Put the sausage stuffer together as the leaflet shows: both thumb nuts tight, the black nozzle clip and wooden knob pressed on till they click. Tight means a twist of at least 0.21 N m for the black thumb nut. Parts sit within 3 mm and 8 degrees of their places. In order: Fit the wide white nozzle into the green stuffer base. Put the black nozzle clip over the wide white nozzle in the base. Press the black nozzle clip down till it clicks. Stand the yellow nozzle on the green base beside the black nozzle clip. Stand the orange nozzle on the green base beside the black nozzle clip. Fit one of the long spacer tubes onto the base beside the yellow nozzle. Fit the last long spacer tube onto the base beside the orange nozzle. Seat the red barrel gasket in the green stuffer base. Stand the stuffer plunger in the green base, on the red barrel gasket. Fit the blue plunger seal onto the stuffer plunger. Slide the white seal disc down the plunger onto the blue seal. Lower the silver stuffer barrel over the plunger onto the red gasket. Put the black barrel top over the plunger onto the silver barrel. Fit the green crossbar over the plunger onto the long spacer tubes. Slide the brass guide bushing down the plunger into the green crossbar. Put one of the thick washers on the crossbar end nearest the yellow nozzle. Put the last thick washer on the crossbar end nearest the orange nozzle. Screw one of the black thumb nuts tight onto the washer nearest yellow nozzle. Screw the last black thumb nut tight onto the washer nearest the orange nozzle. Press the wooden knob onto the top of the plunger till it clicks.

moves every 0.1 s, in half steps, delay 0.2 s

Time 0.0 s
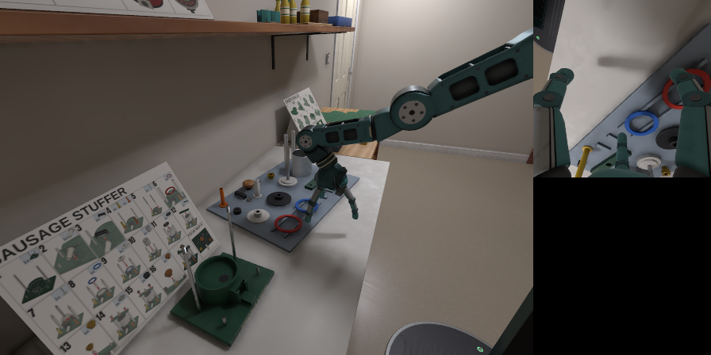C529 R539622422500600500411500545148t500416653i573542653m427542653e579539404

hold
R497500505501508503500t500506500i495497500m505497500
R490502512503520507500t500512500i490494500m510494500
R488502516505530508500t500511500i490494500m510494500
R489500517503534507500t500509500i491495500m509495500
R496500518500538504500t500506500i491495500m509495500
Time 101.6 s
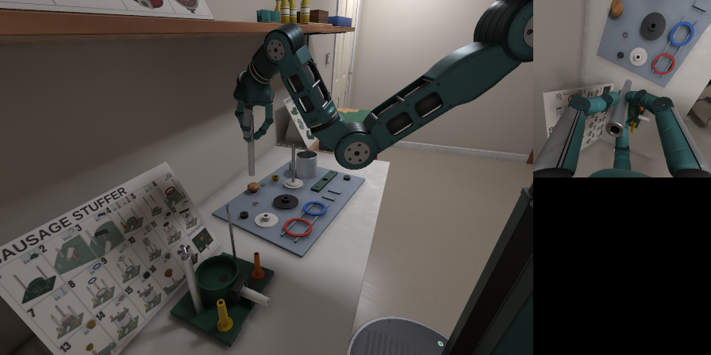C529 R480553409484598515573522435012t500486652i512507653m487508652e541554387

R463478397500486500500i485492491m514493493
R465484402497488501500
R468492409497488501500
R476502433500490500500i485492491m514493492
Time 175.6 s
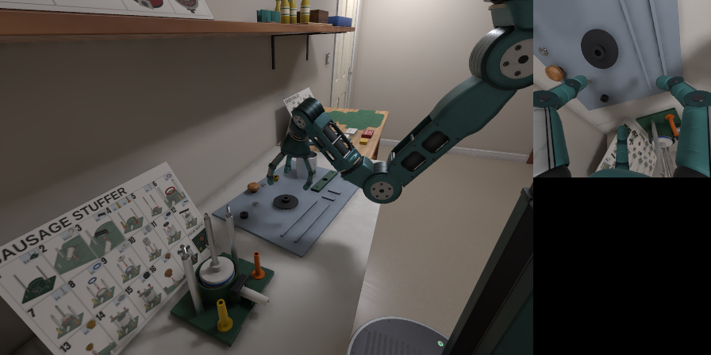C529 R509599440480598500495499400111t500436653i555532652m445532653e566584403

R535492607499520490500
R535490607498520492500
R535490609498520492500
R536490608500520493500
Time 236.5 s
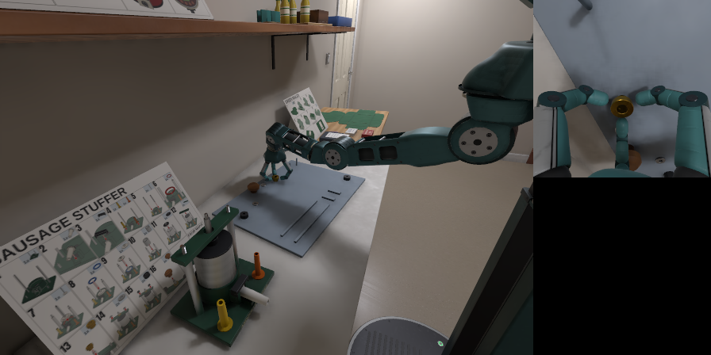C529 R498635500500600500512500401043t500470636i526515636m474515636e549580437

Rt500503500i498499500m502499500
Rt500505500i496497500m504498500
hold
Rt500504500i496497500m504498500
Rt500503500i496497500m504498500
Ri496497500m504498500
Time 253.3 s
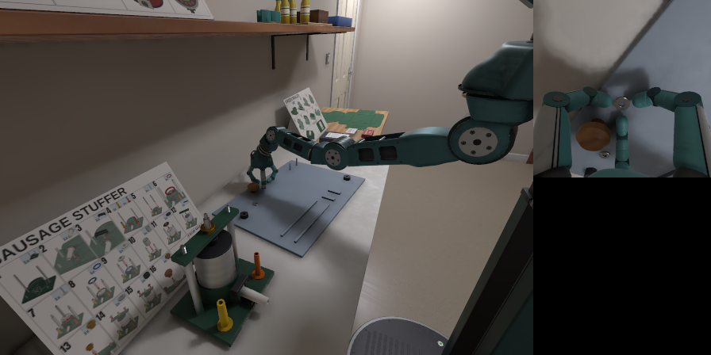C529 R485637490500600500590500456033t500475636i521512636m478512636e549580437

hold
Rt500503500i498499501m503498500
Rt500505500i496498501m505497500
Ri496498500
Rt500504500i495497500m505497500
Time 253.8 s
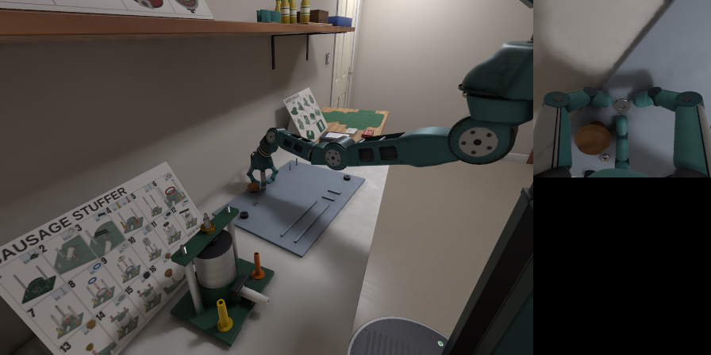C529 R485638490500600500590500456032t500476637i522512637m479512637e549580437

Rt500503500i495497500m505497500
Rt500503500
Rt500504500i495497500m505497500
Rt500499499i499499499m501499499
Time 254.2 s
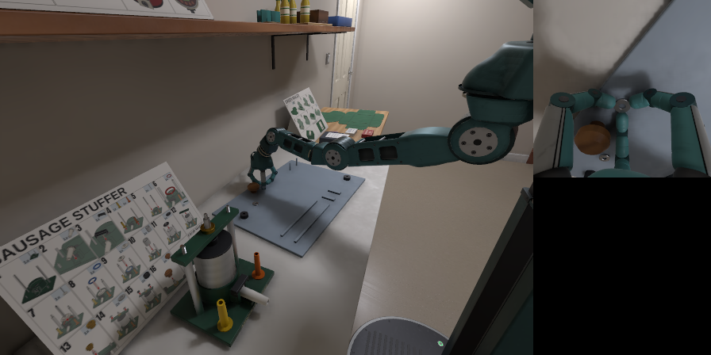C529 R485638490500600500590500456019t500481637i516509637m485509637e549580437

R500502500t500501498i496498497m504498497
Rt500502498i495497496m505497496
Rt500503498
hold
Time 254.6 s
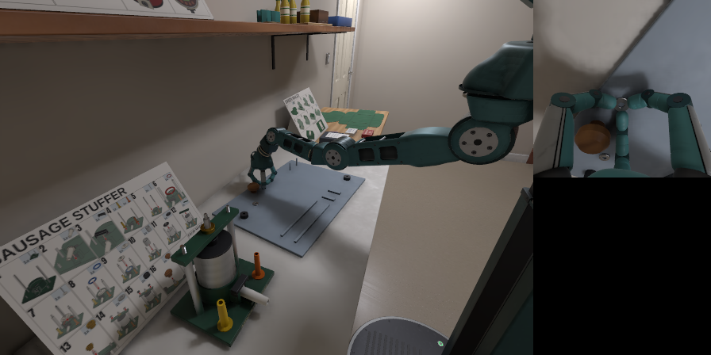C529 R485637490500600500590500456018t500482636i515509637m486508637e549580437

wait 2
R500498500
R500496500
R500490500
R500484500
R500474500
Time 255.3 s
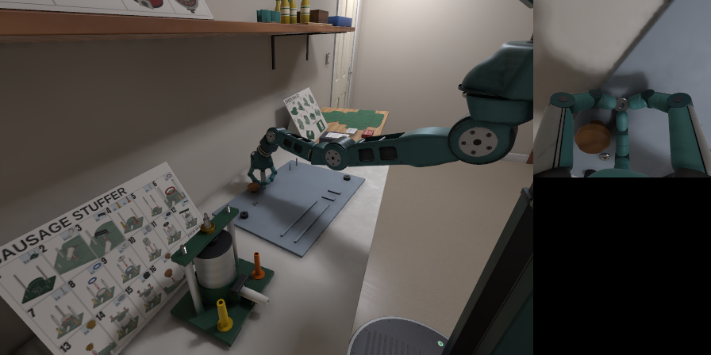C529 R485637490500600500590500456018t500482636i515509637m486508637e549580437

R498462496500498500500
R494444472500492500500
R486428447500486500500
R483424426500482500500
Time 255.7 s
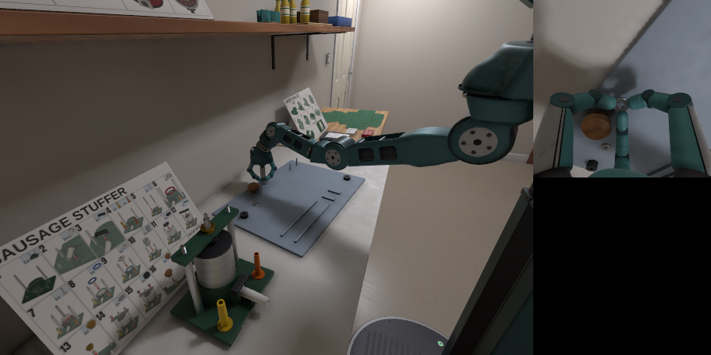C529 R484629488500600500591500458018t500482636i515509637m486508637e549581436

R479426413498482499500
R479432409498482499500
R479434406498480499500
R478436404498480499500
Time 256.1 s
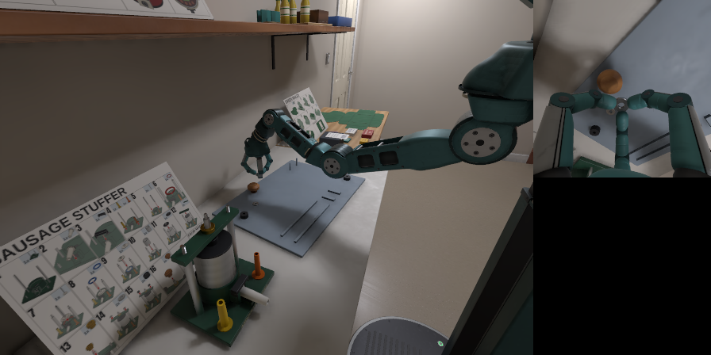C529 R481614472500600501595501469018t500482636i515509637m486508637e545584430

R476438402498480499500
R475440401498480499500
R475444401498480499500
R475446401498480499500
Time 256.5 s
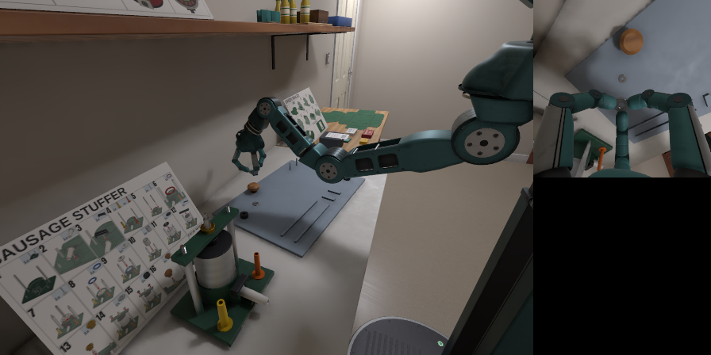C529 R476601452500600501599500483018t500482636i515509637m486508637e539583422

R476448400498480499500
R477448398500478500500
R477454398500478500500
R475456397500480500500t500502499i496497497m504496496
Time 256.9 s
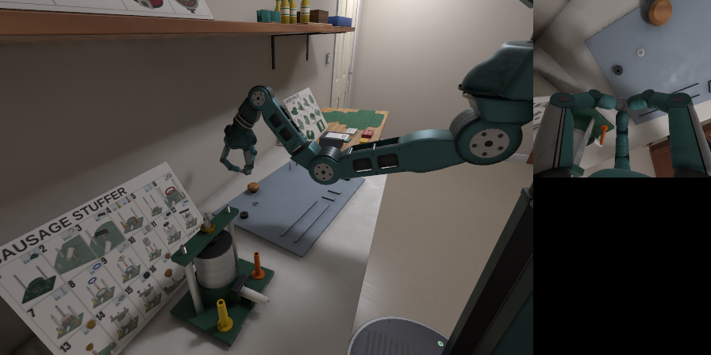C529 R471590431500600500600500498018t500482636i515509637m486508637e532578413

R474458394498480499500
R474460394498480499500
R474464394498478499500
R475468392500478500500
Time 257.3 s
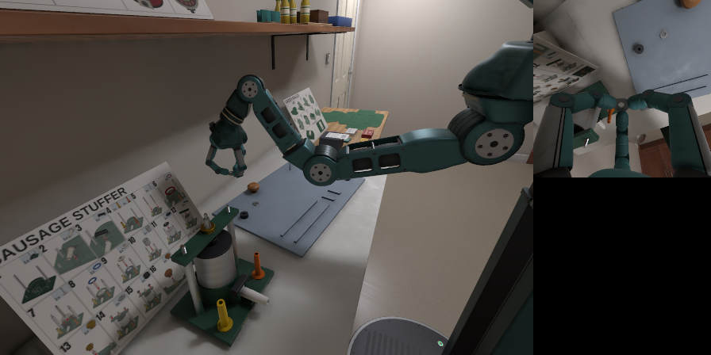C529 R466581409500600500599500513018t500482636i515509637m486508636e527572401

R474472391499480502500
R474478391499480502500i496497497m504496497
R474482391500480500500i496497497m504496497
R473488389500480500500i496497497m504496497
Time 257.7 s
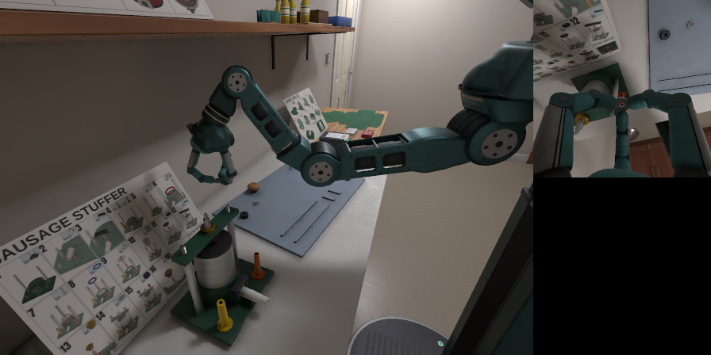C529 R460575386500600500596500528018t500482636i515509637m486508636e523565388

R473494389499480502500i496497497m504496497
R473502389499480502500i496497497m504496497
R474510391499480502500m504496497
R477524401499482502500m504496497
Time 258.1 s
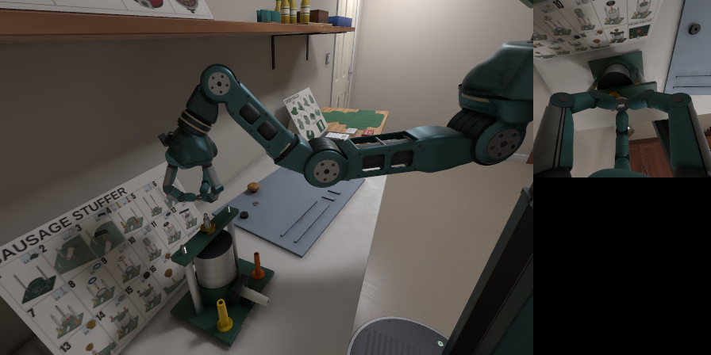C529 R455574363500600500591500542018t500482636i515509636m486508636e522557375

R481534417499484502500m504496497
R486536447499486502500m504496497
R493532474499490502500m504496497
R497524493m504496497
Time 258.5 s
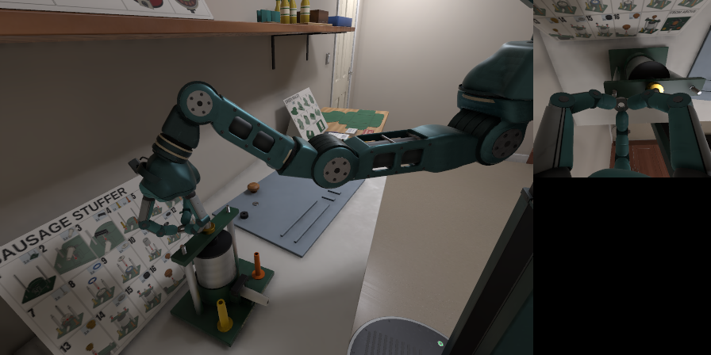C529 R451580346500600500585500552018t500482636i515509636m486508636e523553366

R498514499m504496497
Ri497497498m504496497
R500502500i497497498m504496497
Ri497497498m504496497
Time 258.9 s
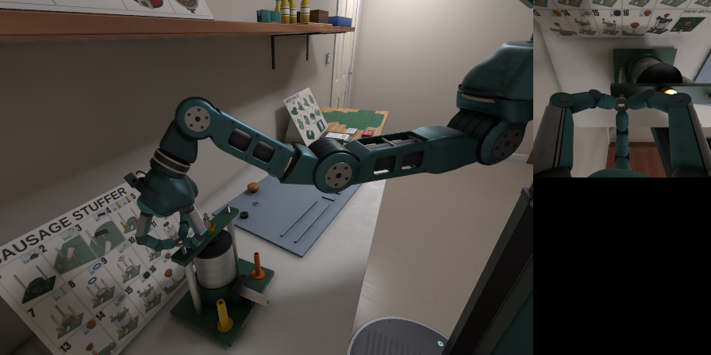C529 R450584345500600500584500554018t500482636i515509636m486508636e523555366

Ri497497498m504496497
Ri497497498m504496497
R502504501i497497497m504496497
R503510499i497497497m504496497
R503514499501500498500i497497498m504496497
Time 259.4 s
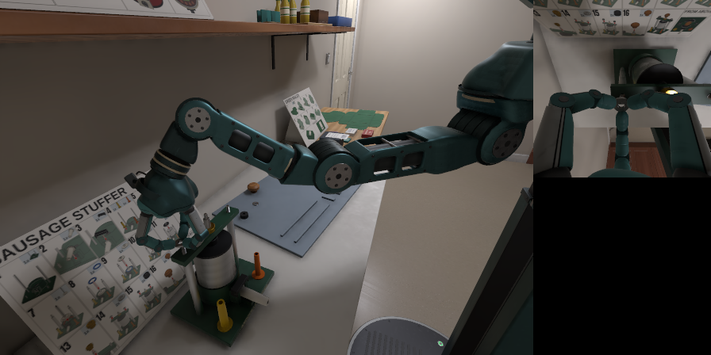C529 R450584345500600500584500554018t500482636i515509637m486508636e523556366

R500512500i497497498m504496497
R500510500i497497498m504496497
R500510500i497497498m504496497
Rt500503499i497497498m504496497
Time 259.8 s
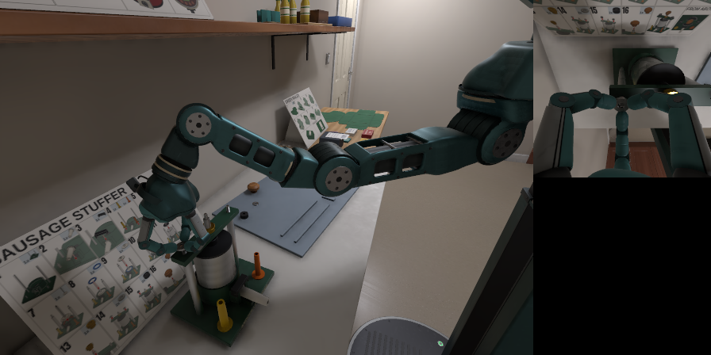C529 R451586345500600500584500554018t500482636i515509636m486508636e523558366

Ri497497498m504496497
Ri497497498m504496497
Ri497497497m504496496
Ri497497498m504496497
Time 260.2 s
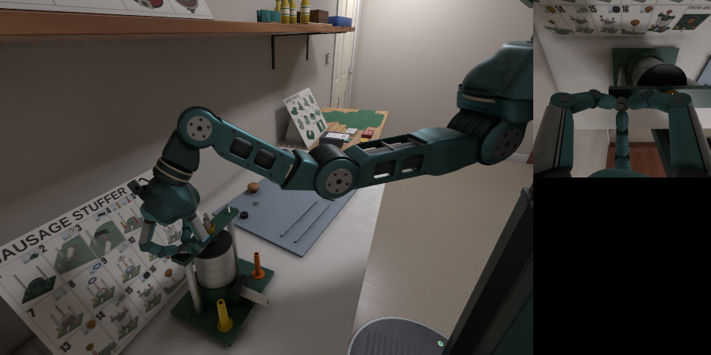C529 R451587345500600500584500554018t500482637i515509636m486508636e523558366

R500508500i497497498m504496497
R500514500t500503498i497497498m504496497
R500516500i497497498m504496497
R500512500i497497498m504496497
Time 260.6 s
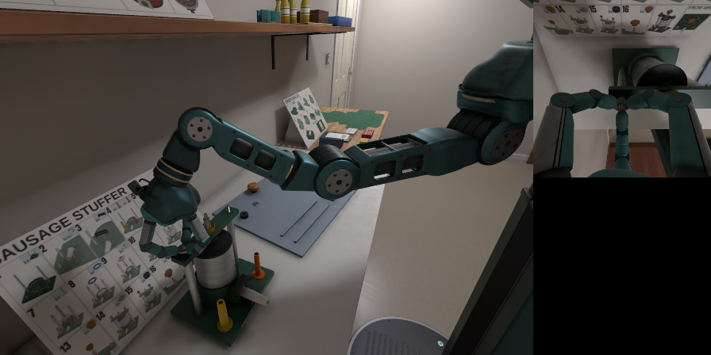C529 R451589345500600500584500554018t500482637i515509636m486508636e524560366

Ri497497498m504496497
Rt500502499i497496498m504496497
Ri497496498m504496497
Ri497496498m504496497
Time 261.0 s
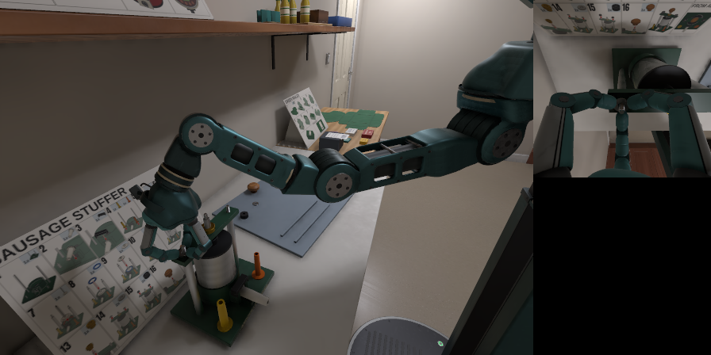C529 R451590345500600500584500554018t500482636i515509636m486508636e524561366

Ri498497498m503497498
Rt500501499i499499499m501499499
Rt500499500i501500500m499500500
Rt500498500i501501500m499501500
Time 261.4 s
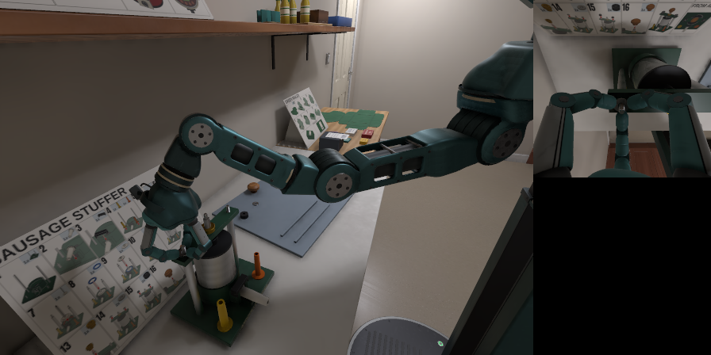C529 R451590345500600500584500554018t500482636i515509636m486508636e524561366

Rt500497500i502501500m498501500
Rt500497500i503502500m497502500
Rt500497500i503502500m497502500
hold
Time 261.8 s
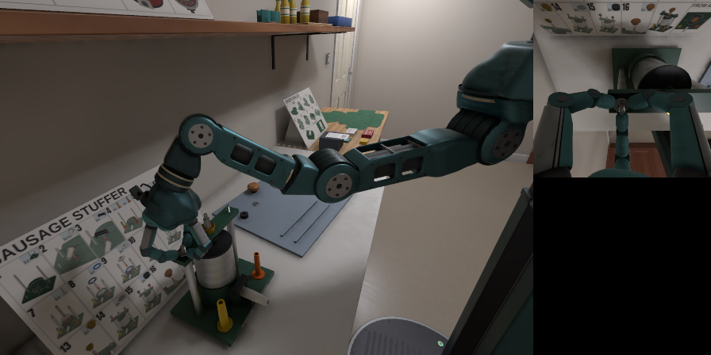C529 R451590345500600500584500554022t500479636i517510636m484509636e524561366

R499496502
R499476502m499501500
R500452504t500501500
R507434526500506500500
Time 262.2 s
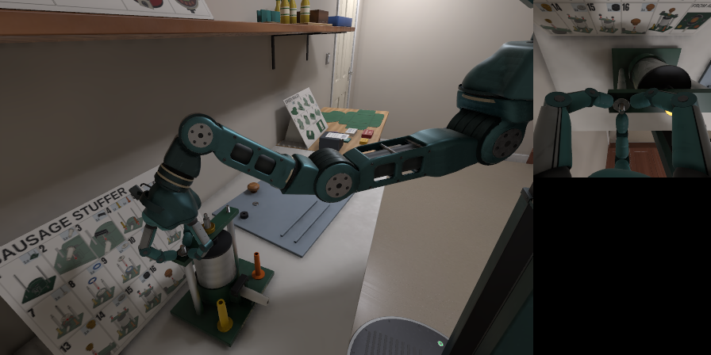C529 R450589345500600500584499554027t500477636i519511636m482510636e524559366

R515432552500512500500
R522450582498516499500
R523472602498516499500
R526496613500518500500
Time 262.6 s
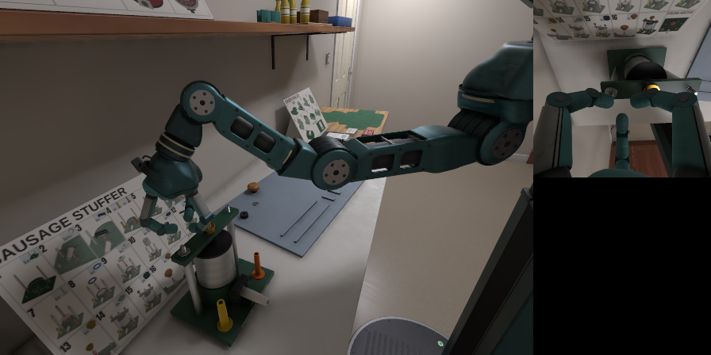C529 R453576354500600500588500548027t500478636i519511636m482511636e522556371

R528508614501518498500
R529522612501518498500
R528530610501518498500
R527538607501518498500
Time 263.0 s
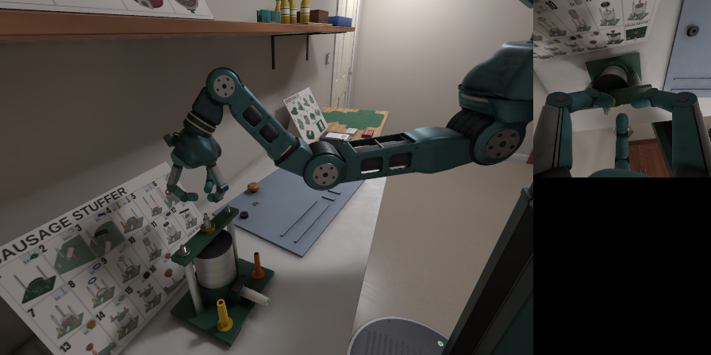C529 R459577378500600500593500536027t500478636i519511636m482511636e523565384

R526542606500518500500
R525548603500518500500
R525552603501518498500
R524554600501518498500
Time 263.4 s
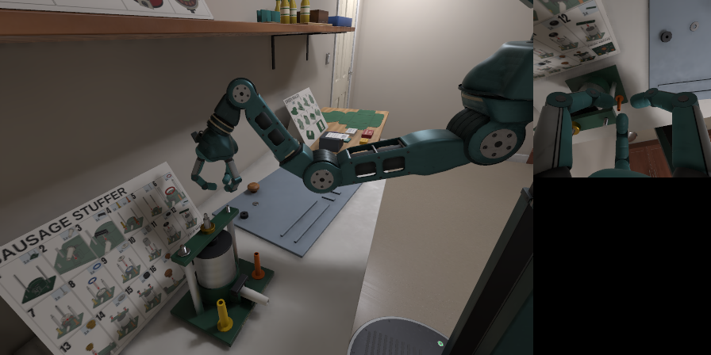C529 R464585400500600500597501523027t500478636i519511636m482511636e527575397

R524558598500518500500
R524560598500518500500
R524562598500518500500
R525564596500516500500
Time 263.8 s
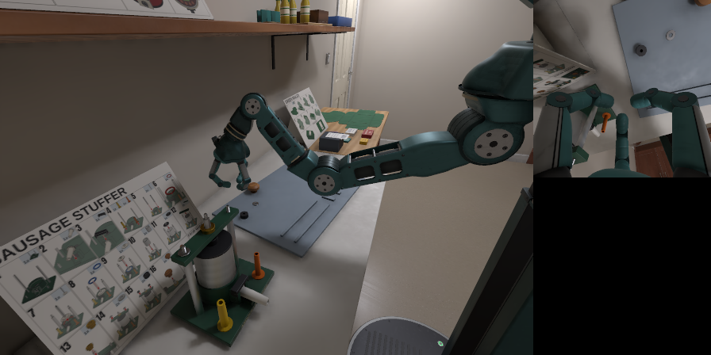C529 R469597420500600499599500511027t500478636i519511636m482511636e533584407

R524566593502516501500
R523566592502516501500
R521568591501516498500
R519566583500516500500
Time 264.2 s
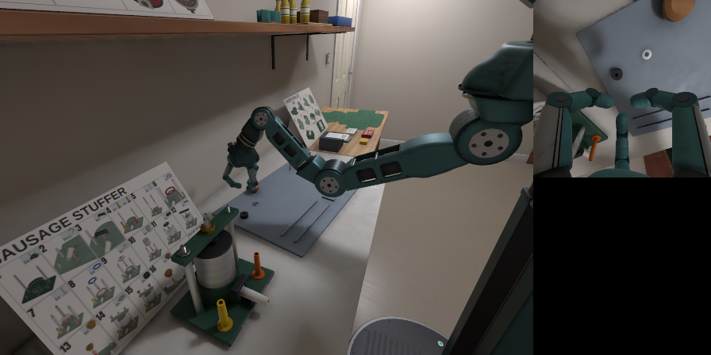C529 R474611440500600500600500499027t500478636i519511636m482511636e540591416

R517564570502514501500
R513554543502510501500
R505540518
R501526503
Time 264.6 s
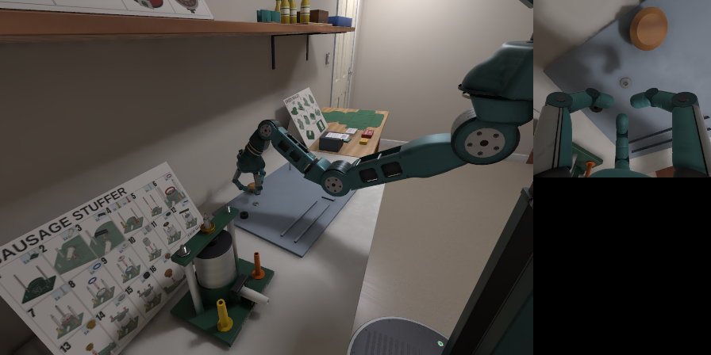C529 R478624455500600499599500489027t500478636i519511636m482511636e546594421

R500516500
hold
hold
hold
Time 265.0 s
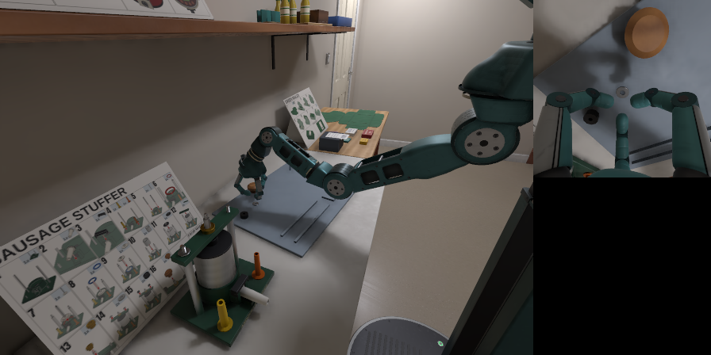C529 R478628455500600500599500489027t500478636i519511636m482511636e547596421

hold
R501522498500502500500t500496500i503502500m496502500
R500542500
R502546501t500497500
R500534500
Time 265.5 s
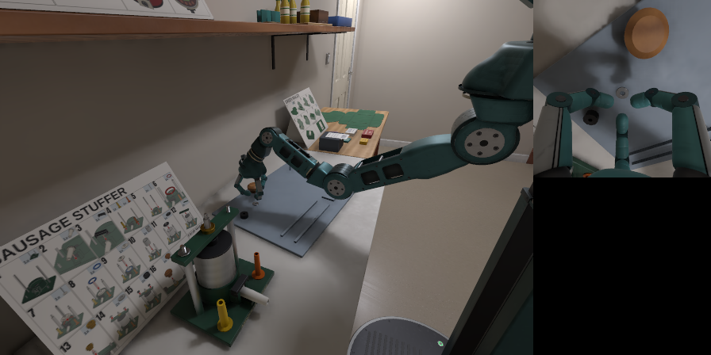C529 R478631455500600500599500488030t500476636i520512636m480511636e548598420

R500524500
R500516500
hold
hold
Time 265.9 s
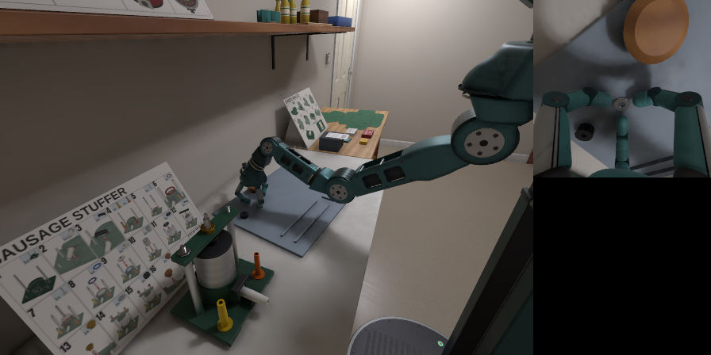C529 R478637455500600500599500488034t500475636i522513637m478513637e549600419

hold
Rt500506500i496498500m504498500
hold
Rt500506500i496498500m504498500
Rt500504500i496498500m504498500
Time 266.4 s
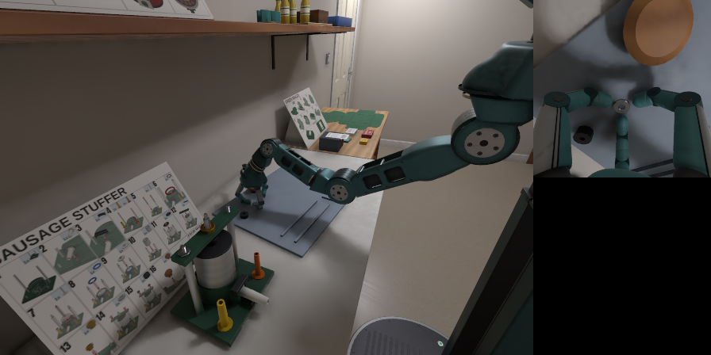C529 R478638455500600500599500488028t500479636i520511636m480511636e549600419

Ri496498500m504498500
Rt500503500i496498500m504498500
Rt500503500i496498500m504498500
Rt500499500i496498500m500500499
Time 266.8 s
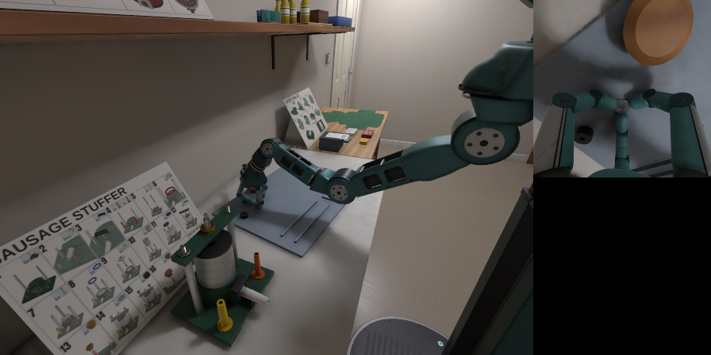C529 R478638455500600500599500488019t500483636i515509636m484509637e549600419

R500502500t500500499i498499498m503499498
Rt500502497i496498496m505497496
Rt500502499i498499498m503498499
Rm503498499
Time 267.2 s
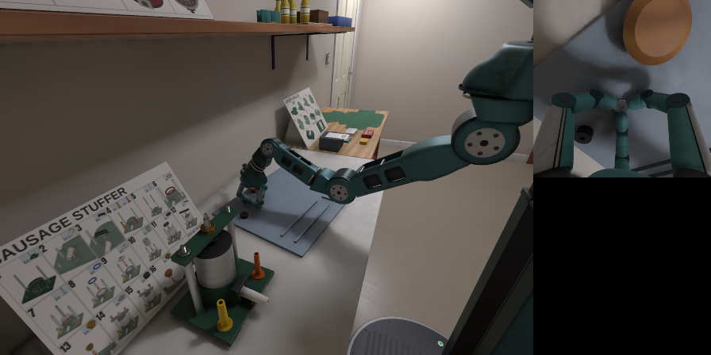C529 R478638455500600500599500488018t500482636i514508636m485509636e549600419

Rt500502499
Rm504498498
Ri497498498
R500500500t500503499
R500498500
R500492500m504497497
R500486500
R500478500
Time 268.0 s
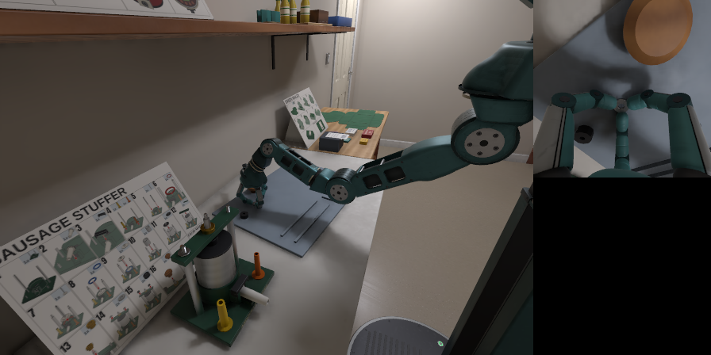C529 R478637455500600500599500488018t500483636i514508636m485509636e549600420

R500472500
R497460482500496500500
R492442452500490500500
R489432427501484498500
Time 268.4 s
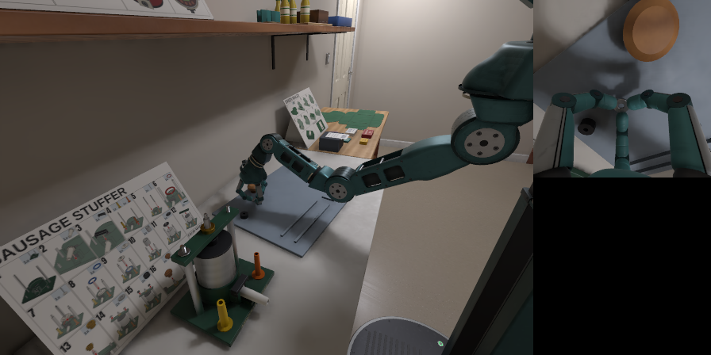C529 R478631454500600500599500489018t500483637i514508636m485509636e548598420

R488430414501482498500
R488432410500482500500
R489434408498482499500
R488434410498482499500
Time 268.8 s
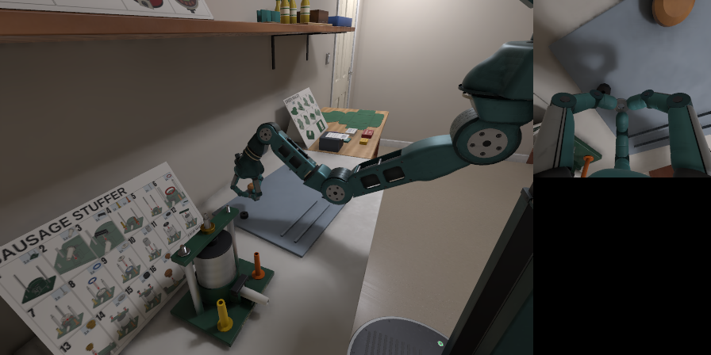C529 R475617438500600501600500501018t500483637i514508636m485509636e543596414

R486434409498482499500
R488434410498482499500
R488434410498482499500t500503498m504496497
R486436409498482499500m504496497
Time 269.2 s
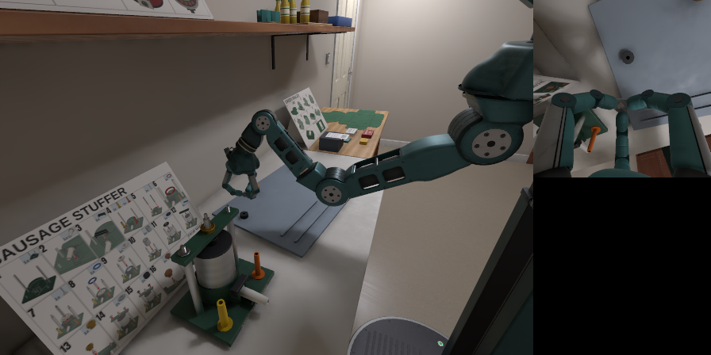C529 R473603419500600500599500514018t500483637i514508636m485509636e536591406

R487438407500482500500m504496497
R487440407500482500500m504496497
R487440404500482500500m504496497
R487448407498482499500m504496497
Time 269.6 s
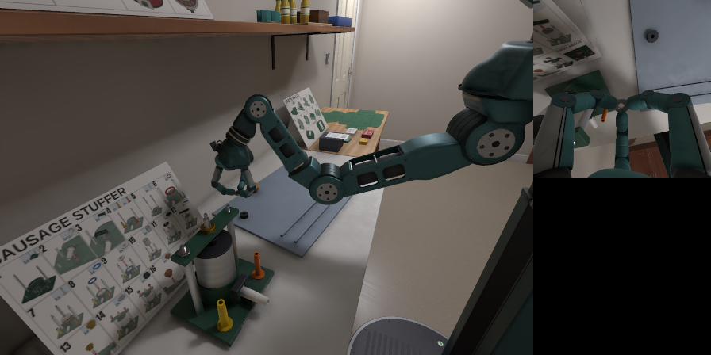C529 R470590399500600500596500527018t500483636i514508636m485509636e530583396

R489458413498484499500m504496497
R491476428500488500500i498498498m504496497
R493496451500490500500i498498498m504496497
R497510475i498498498m504496497
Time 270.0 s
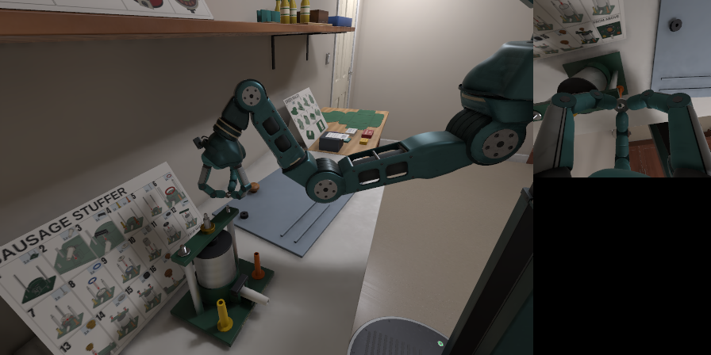C529 R468582381500600500593500537018t500483636i514508636m485509636e526575386

R498512492497496501500i498498498m503496497
R500508500i498498498m503496497
R501504503i498498498m503496497
Ri498498499m503496498
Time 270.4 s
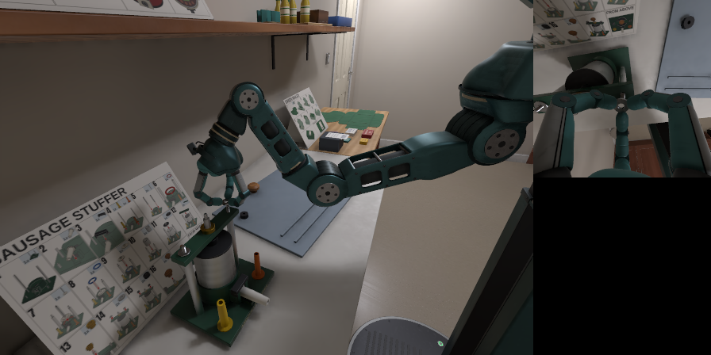C529 R467583378500600500591500540018t500483636i514508636m485509636e526576384

Ri498498499m503496498
Ri498498499m503496498
R499504502i498498498m503496497
R501510503503500499500i498498498m503496497
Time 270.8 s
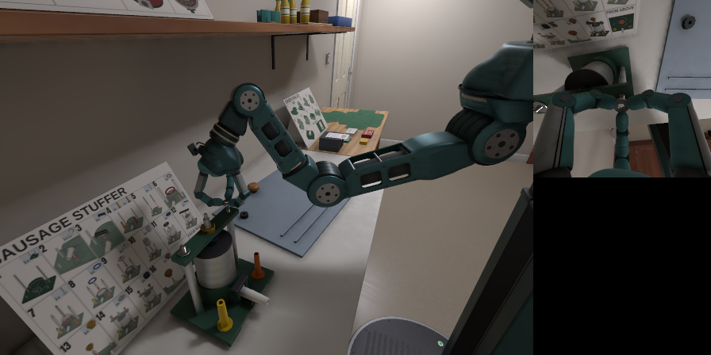C529 R468584378500600499591500540018t500483636i514508636m485509636e526577385

R501514503t500503497i498498498m503496497
R499514502i498498499m503496497
R499510502i498498499m503496497
Rt500503498i498498499m504496497
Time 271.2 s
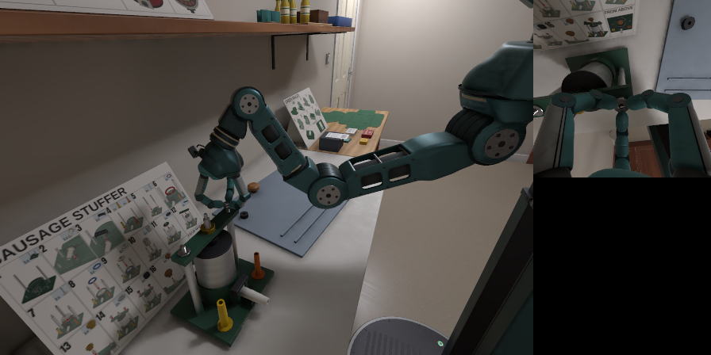C529 R467586378500600501591500540018t500483636i514508636m485509636e526578384

Ri498498499m504496498
Ri498498499m503496498
Ri498498499m504496498
R499504502i498498498m504496497
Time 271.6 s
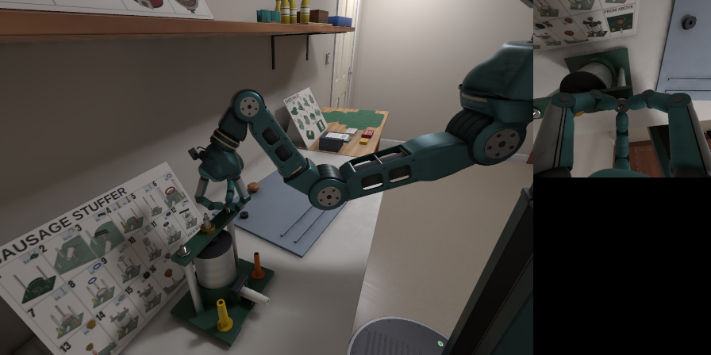C529 R468587378500600501591499540018t500483636i514508636m485509636e527579384

R499510502i498498498m504496497
R499516502i498498498m504496497
R499514502i498498499m504495497
R499510502i498498499m504495497
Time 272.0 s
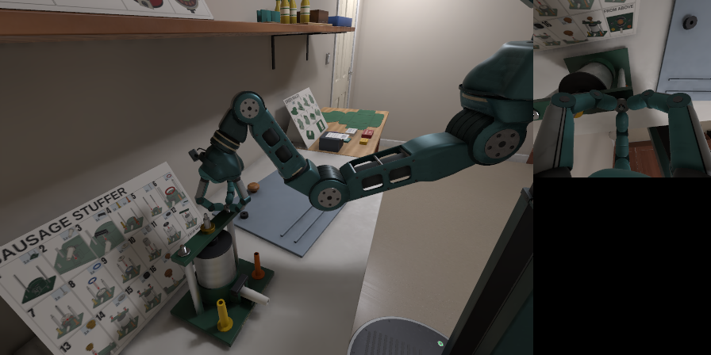C529 R468588378500600501591499540018t500483636i514508636m485509636e527580384

Ri498498499m504495497
Ri498498499m504495497
Rt500503499i498498499m504495497
Ri498498498m504495497
Rt500501499i499499499m502498498
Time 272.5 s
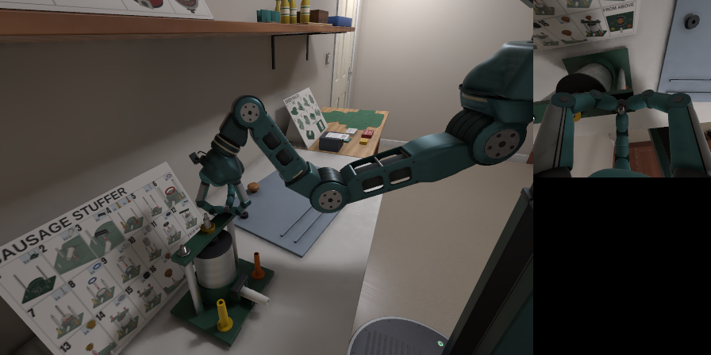C529 R468589378500600501591500540018t500483636i514508636m485509636e527581384

Rt500500499i500500499m501500500
Rt500499500i501501500m499500500
Rt500498500i502501500m498501500
R500500500t500497500i503502501m498501500
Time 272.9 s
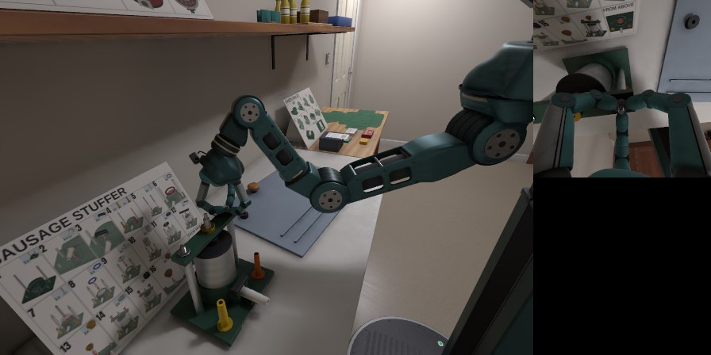C529 R467590379500600501591500540018t500483635i514508636m484509637e527581384

Rt500497500m497501500
Ri503502500
Rt500498501
R500492500
